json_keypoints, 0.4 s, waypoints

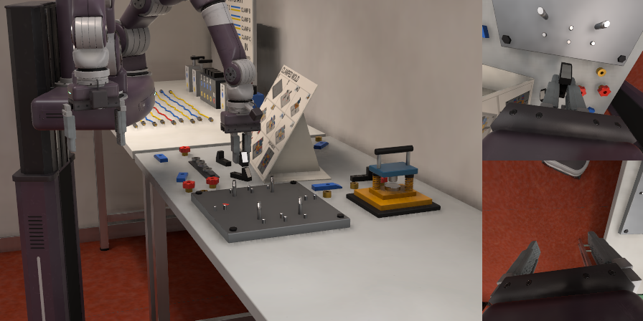R 113 -476 229, 0 -1 -100, 87 49 0, 94. L 394 -80 91, 0 0 -100, -95 -33 0, 18. Base. Camera 485 -2003 592, -5 97 -26, 100 4 -1
{"right": {"points": [112.9, -475.8, 349.3, 63.4, -504.6, 229.4, 162.6, -448.4, 229.1]}, "left": {"points": [394.2, -80.3, 211.4, 376.6, -85.9, 91.4, 412.1, -73.6, 91.5]}, "base": [0.0, 0.0, 0.000]}

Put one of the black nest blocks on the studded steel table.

{"right": {"points": [113.0, -476.2, 349.1, 63.6, -504.9, 229.1, 162.8, -448.7, 229.0]}, "left": {"points": [415.4, -155.5, 188.8, 406.2, -160.0, 68.8, 424.9, -152.9, 68.7]}}
